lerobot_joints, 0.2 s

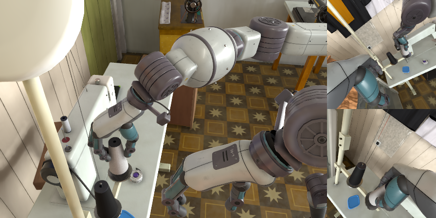R joints 125 -1 -84 41 -114 68 -139, 1015 136 1091, 1 0 -100, 100 8 1, 32, tips 22 31 153, 30 81 155, 6 84 154. L joints 125 57 -70 92 75 -83 29, 823 350 1201, -1 2 -100, -100 9 1, 70, tips 21 -13 153, 30 -103 154, 6 -103 154. Torso joints 403. Camera 915 603 1661, -4 -74 -67, -100 5 0
{"right_j1.pos": 125.4, "right_j2.pos": -1.2, "right_j3.pos": -84.5, "right_j4.pos": 41.4, "right_j5.pos": -114.3, "right_j6.pos": 68.5, "right_j7.pos": -139.0, "right_grip.pos": 27, "right_thumb_x.pos": 22.1, "right_thumb_y.pos": 30.6, "right_thumb_z.pos": 153.3, "right_index_x.pos": 29.9, "right_index_y.pos": 81.3, "right_index_z.pos": 154.7, "right_middle_x.pos": 5.8, "right_middle_y.pos": 84.2, "right_middle_z.pos": 154.5, "left_j1.pos": 124.9, "left_j2.pos": 56.5, "left_j3.pos": -70.0, "left_j4.pos": 92.5, "left_j5.pos": 74.5, "left_j6.pos": -82.8, "left_j7.pos": 28.9, "left_grip.pos": 59, "left_thumb_x.pos": 21.3, "left_thumb_y.pos": -12.5, "left_thumb_z.pos": 153.1, "left_index_x.pos": 30.3, "left_index_y.pos": -103.4, "left_index_z.pos": 154.3, "left_middle_x.pos": 5.6, "left_middle_y.pos": -103.2, "left_middle_z.pos": 154.3, "t1.pos": 403.2}

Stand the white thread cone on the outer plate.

{"right_j1.pos": 124.4, "right_j2.pos": -0.7, "right_j3.pos": -85.0, "right_j4.pos": 42.5, "right_j5.pos": -114.8, "right_j6.pos": 67.7, "right_j7.pos": -138.0, "right_grip.pos": 14, "right_thumb_x.pos": 24.3, "right_thumb_y.pos": 48.7, "right_thumb_z.pos": 149.2, "right_index_x.pos": 29.5, "right_index_y.pos": 70.4, "right_index_z.pos": 151.7, "right_middle_x.pos": 6.3, "right_middle_y.pos": 77.7, "right_middle_z.pos": 152.4, "left_j1.pos": 124.9, "left_j2.pos": 56.5, "left_j3.pos": -70.0, "left_j4.pos": 92.5, "left_j5.pos": 74.5, "left_j6.pos": -82.8, "left_j7.pos": 28.9, "left_grip.pos": 59, "left_thumb_x.pos": 21.4, "left_thumb_y.pos": -12.3, "left_thumb_z.pos": 153.1, "left_index_x.pos": 30.2, "left_index_y.pos": -103.6, "left_index_z.pos": 154.3, "left_middle_x.pos": 5.7, "left_middle_y.pos": -102.9, "left_middle_z.pos": 154.4, "t1.pos": 403.3}
